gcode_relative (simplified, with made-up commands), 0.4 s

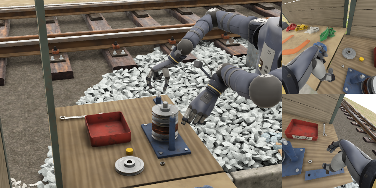R 519 -249 140, 11 25 -96, 96 -28 4, 47, tips 15 16 125, 24 78 125, 6 78 126, -10 40 65, -21 39 59. L 462 195 202, 36 -25 -90, -56 -83 0, 29, tips 16 -16 107, 16 -77 108, 6 -43 74, -10 -40 66, -21 -39 59. Base. Camera 715 1505 929, -6 -90 -42, -100 7 -1

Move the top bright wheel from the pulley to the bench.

T1 G91 G1 X17.2 Y20.9 Z48.5 A8.1 B-0.6 C-13.8 S47.2
